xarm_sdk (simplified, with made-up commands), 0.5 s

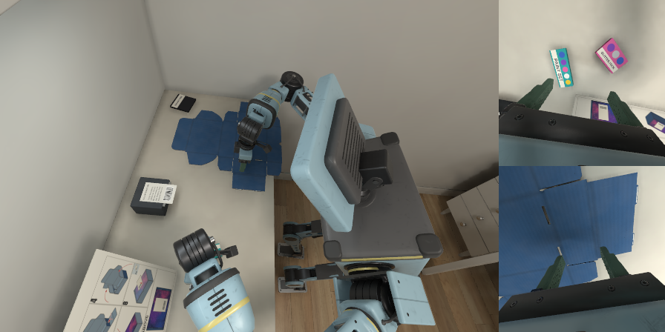R 437 -255 48, 5 1 -100, -2 100 1, 67. L 536 185 136, 0 0 -100, 1 100 0, 102. Base. Camera 470 298 863, -7 -55 -83, -99 -5 11
right.set_servo_cartesian([436.5, -254.6, 47.9, 179.6, 2.6, -178.6])
right.set_gripper_position(515)
left.set_servo_cartesian([535.9, 185.1, 136.3, -179.9, -0.2, 179.7])
left.set_gripper_position(788)
base.move(0.0, 0.0, 0.0)

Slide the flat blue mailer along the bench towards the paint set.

right.set_servo_cartesian([431.1, -284.8, 43.9, 180.0, -0.8, -180.1])
left.set_servo_cartesian([535.8, 185.3, 136.1, -179.9, 0.0, 179.6])
base.move(-0.1, -0.1, 0.0)
